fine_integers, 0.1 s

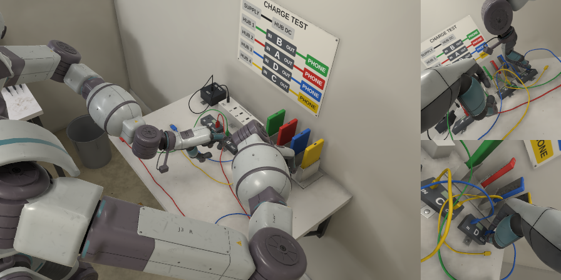R 729 -217 857, -6 -38 -92, 100 -1 -6, 0, tips 23 47 152, 23 77 155, 9 55 84. L 609 -9 899, 56 -15 -82, -79 22 -58, 13, tips 24 -35 133, 26 -82 135, 8 -54 92. Base. Camera 73 -696 1882, 41 55 -73, 80 -60 0
72910,-21676,85682,20263,20350,-4606,0,2303,4669,15245,2348,7679,15483,863,5453,8368,60930,-862,89868,-16300,21387,-6780,1251,2402,-3498,13332,2580,-8157,13528,840,-5421,9247,0,0,0

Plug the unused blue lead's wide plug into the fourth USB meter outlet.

72718,-21918,84884,20278,20376,-4694,0,2704,6667,14538,2667,5573,14783,857,5452,8356,60985,-884,89819,-16303,21392,-6770,1248,2463,-3494,13333,2596,-8208,13459,840,-5439,9241,1,13,1
